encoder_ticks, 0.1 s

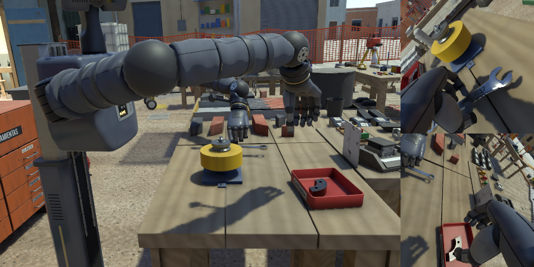R joints 106 34 -100 77 121 -58 -30, 618 -96 190, 0 2 -100, 40 92 2, 52, tips 15 13 124, 21 80 125, 4 80 125, -13 81 122, -27 83 110. L joints 79 62 -89 109 115 -57 -56, 443 178 31, 0 -5 -100, 4 100 -5, 6, tips 18 -32 107, 18 -60 109, 7 -45 62, -10 -42 56, -22 -42 51. Torso joints 644. Base. Camera 509 -911 415, -16 94 -29, 99 15 -5
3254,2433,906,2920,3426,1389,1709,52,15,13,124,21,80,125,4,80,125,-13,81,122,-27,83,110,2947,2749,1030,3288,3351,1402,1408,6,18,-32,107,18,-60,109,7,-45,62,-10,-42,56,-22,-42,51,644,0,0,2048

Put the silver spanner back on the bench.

3254,2434,906,2920,3426,1390,1710,52,15,13,124,21,80,125,4,80,125,-13,81,122,-27,82,110,2933,2857,1021,3394,3293,1469,1506,0,18,-38,103,20,-50,104,7,-45,62,-11,-43,56,-21,-41,52,644,0,0,2048
